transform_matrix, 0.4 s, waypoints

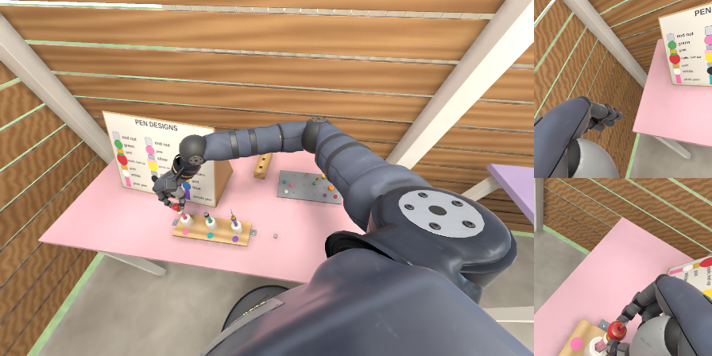R 498 37 140, -16 13 -98, 64 77 0, 8, tips 15 31 125, 15 64 126, 7 45 64, -10 41 58, -22 41 52. L 445 354 442, 0 0 -100, -100 0 0, 96, tips 15 12 123, 21 -106 124, 4 -106 125, -13 -107 122, -28 -104 102. Base. Head -34 52. Camera 113 -42 625, 51 -35 -79, -56 -83 0
right matrix: -0.752 0.639 -0.162 0.498 0.626 0.769 0.130 0.037 0.208 -0.004 -0.978 0.140; gripper: 0.008; thumb: 0.015 0.031 0.125; index: 0.015 0.064 0.126; middle: 0.007 0.045 0.064; ring: -0.010 0.041 0.058; little: -0.022 0.041 0.052
left matrix: 0.001 -1.000 -0.001 0.445 -1.000 -0.001 -0.001 0.354 0.001 0.001 -1.000 0.442; gripper: 0.096; thumb: 0.015 0.012 0.123; index: 0.021 -0.106 0.124; middle: 0.004 -0.106 0.125; ring: -0.013 -0.107 0.122; little: -0.028 -0.104 0.102
base: 0.000 0.000 0.000
head: -0.595 0.904

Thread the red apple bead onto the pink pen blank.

right matrix: -0.752 0.640 -0.156 0.498 0.625 0.768 0.137 0.037 0.208 0.006 -0.978 0.134; gripper: 0.000; thumb: 0.016 0.036 0.123; index: 0.016 0.059 0.125; ring: -0.010 0.042 0.058; little: -0.021 0.041 0.052
left matrix: 0.001 -1.000 -0.001 0.445 -1.000 -0.001 -0.002 0.353 0.002 0.001 -1.000 0.442
base: 0.000 0.000 0.001
